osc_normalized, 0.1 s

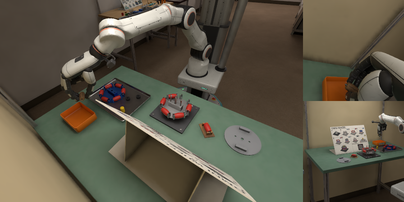R 840 -286 144, 16 -15 -97, 72 -65 22, 18, tips 21 46 176, 34 85 178, 9 85 178, -15 61 80, -31 59 72. Camera 1068 231 555, -59 -40 -71, -52 85 -5

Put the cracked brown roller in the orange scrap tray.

[0.057, -0.073, -0.093, -0.002, -0.010, -0.019, 0.95, 0.000, 0.000, 0.000, 0.000, 0.000, 0.000, 0.000, 0.000, 0.000, 0.000, 0.000, 0.000, 0.000, 0.000, 0.000]
